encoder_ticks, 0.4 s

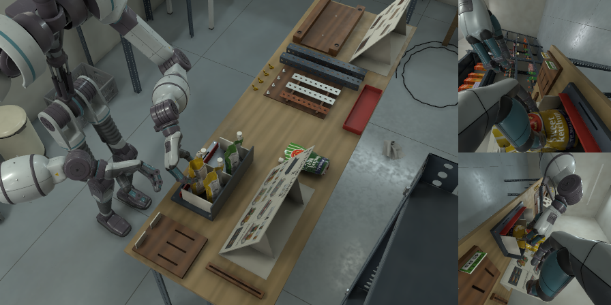R joints 16 70 -26 133 33 -30 -35, 578 -265 196, 84 -14 -52, 17 99 1, 34, tips 21 31 153, 30 85 154, 5 85 154. L joints 37 21 -51 116 13 -60 -30, 630 -88 111, 71 11 -69, -20 98 -6, 42, tips 23 -18 154, 30 -80 155, 5 -80 155. Torso joints 563. Base. Camera 1216 -812 1499, -30 51 -81, 87 50 -1
2226,2849,1755,3556,2420,1710,1654,34,21,31,153,30,85,154,5,85,154,2466,2291,1473,3363,2201,1360,1707,42,23,-18,154,30,-80,155,5,-80,155,563,0,0,2048

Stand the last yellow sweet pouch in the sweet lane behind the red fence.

2225,2849,1755,3556,2420,1710,1654,34,21,30,153,30,85,155,5,85,154,2462,2291,1470,3362,2195,1362,1708,26,22,-27,153,30,-76,154,6,-76,154,563,0,0,2048
